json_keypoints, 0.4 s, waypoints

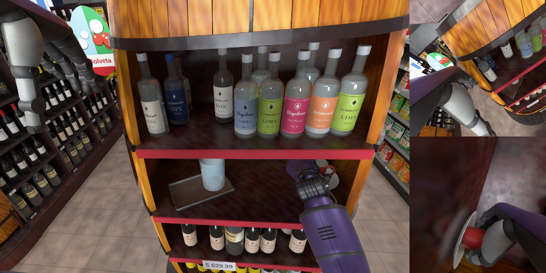R 893 -653 55, 52 -74 -42, 82 57 0, 85, tips 26 26 218, 37 137 220, 7 137 219, -22 137 213, -48 141 191. L 492 110 615, 0 1 -100, -100 -1 0, 168, tips 26 19 216, 37 -182 218, 7 -183 219, -22 -184 213, -49 -181 180. Camera 84 -260 779, 83 13 -54, 11 -99 -8
{"right": {"points": [830.6, -563.9, 105.2, 849.8, -683.2, 54.8, 935.6, -623.3, 54.4], "thumb": [26.0, 26.1, 217.8], "index": [37.1, 136.6, 219.6], "middle": [6.8, 137.1, 219.5], "ring": [-21.8, 136.7, 212.6], "little": [-47.9, 140.5, 191.1]}, "left": {"points": [491.5, 108.8, 735.3, 398.0, 108.9, 614.9, 586.0, 110.7, 615.7], "thumb": [26.4, 18.5, 216.2], "index": [36.8, -182.4, 218.3], "middle": [7.0, -183.0, 219.2], "ring": [-21.9, -184.0, 212.7], "little": [-49.1, -180.8, 180.0]}}

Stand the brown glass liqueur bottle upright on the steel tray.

{"right": {"points": [824.8, -556.2, 105.3, 835.7, -681.2, 55.0, 938.0, -609.9, 54.4], "thumb": [26.0, 15.8, 217.8], "index": [37.1, 147.9, 219.5], "middle": [6.8, 147.6, 219.5], "ring": [-21.8, 148.2, 212.6], "little": [-47.9, 150.6, 191.0]}, "left": {"points": [491.6, 108.6, 735.3, 398.0, 108.8, 615.0, 586.0, 110.5, 615.7]}}
